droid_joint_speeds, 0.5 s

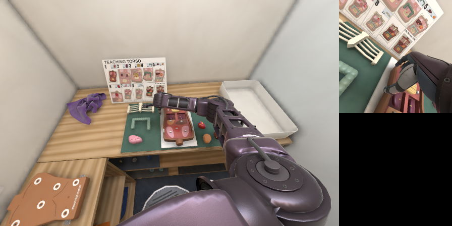R joints 56 34 -77 82 27 -70 81, 586 -174 88, 0 1 -100, 91 -41 -1, 42, tips 12 2 105, 13 77 106, 6 37 61, -8 34 54, -18 33 48. Torso joints 763. Base. Camera 120 -32 677, 56 -24 -79, -40 -91 0

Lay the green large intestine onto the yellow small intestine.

[0.04, -0.45, -0.06, -0.27, -0.07, -0.06, 0.01, 0.47, 0.000, 0.000, 0.000, 0.000, 0.000, 0.000, 0.000, 0.000, 0.000, 0.000, 0.000, 0.002, 0.000, 0.000, 0.002, -0.001, 0.000, 0.000, 0.000]
